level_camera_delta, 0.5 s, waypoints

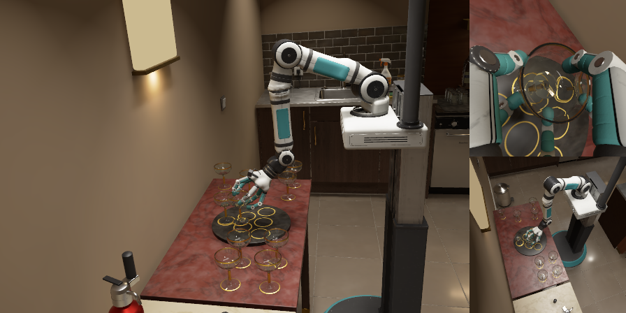R -31 787 1605, -74 67 -8, 11 23 97, 82, tips 0 -51 147, 39 -13 145, 31 44 147, -25 33 145, -39 -13 145. Camera 954, -3 35 94, 100 8 0

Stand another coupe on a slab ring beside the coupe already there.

R522517531501510501483t500508499i500501500m497488499r500500500l500500501
